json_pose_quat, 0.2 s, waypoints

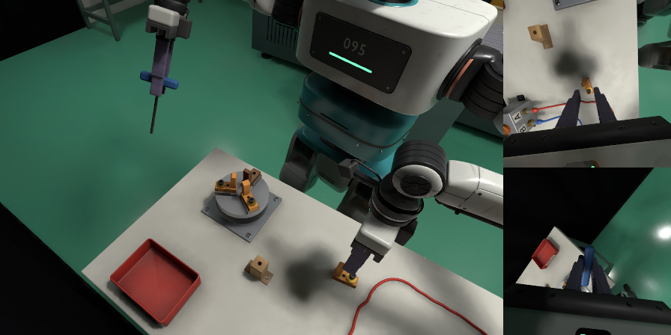R 427 -298 246, 45 8 -89, -65 -66 -38, 17. L 352 230 90, 7 1 -100, -98 -18 -7, 32. Base. Camera 668 251 634, -46 -46 -76, -72 69 2
{"right": {"position": [0.427, -0.298, 0.246], "rotation": [0.128, -0.889, 0.394, -0.194], "gripper": 0.017}, "left": {"position": [0.352, 0.230, 0.090], "rotation": [0.026, -0.768, 0.639, -0.023], "gripper": 0.032}, "base": [0.000, 0.000, 0.000]}

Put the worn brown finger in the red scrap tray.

{"right": {"position": [0.427, -0.298, 0.247], "gripper": 0.000}, "left": {"position": [0.353, 0.194, 0.121], "rotation": [0.057, -0.686, 0.725, -0.036]}}
